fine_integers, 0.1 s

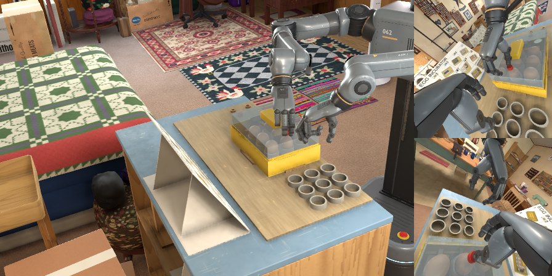R 663 -86 939, 0 1 -100, 74 67 0, 31, tips 17 23 124, 26 70 125, 6 71 124, -13 41 66. L 696 53 973, 0 0 -100, -56 83 0, 51, tips 17 -13 124, 27 -80 124, 6 -80 125, -13 -40 67. Base. Camera 1677 761 1704, -54 -67 -51, -74 66 -9
66298,-8630,93874,-12751,-28676,-67,3051,1677,2317,12387,2559,6977,12490,560,7060,12446,-1315,4065,6644,69576,5329,97296,9107,-30024,56,5052,1665,-1301,12369,2655,-7975,12444,560,-8032,12498,-1308,-3998,6677,0,0,0

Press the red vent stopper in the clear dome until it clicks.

66319,-8632,93452,-12752,-28675,-71,3049,1687,2319,12392,2602,6978,12494,560,7056,12408,-1332,4063,6655,69544,5339,97309,9107,-30025,55,5017,1678,-1275,12368,2643,-7955,12446,560,-8036,12494,-1310,-3998,6688,1,-1,0
